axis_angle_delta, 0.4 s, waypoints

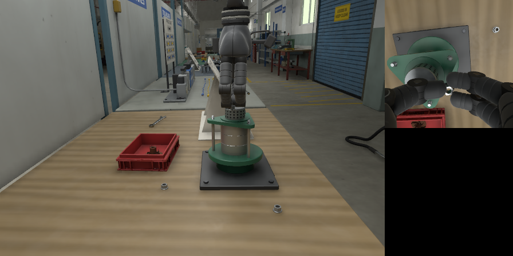R 230 -792 183, 1 0 -100, 99 14 1, 2, tips 0 -15 159, 15 6 158, -15 13 161. Base. Camera 857 -640 329, -88 -37 -29, -37 93 -4

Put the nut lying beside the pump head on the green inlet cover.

position: -0.2 2.2 0.0; gripper: 0.0; thumb: 0.0 0.4 -0.3; index: 0.0 0.0 0.0; middle: 0.0 -0.9 -0.5
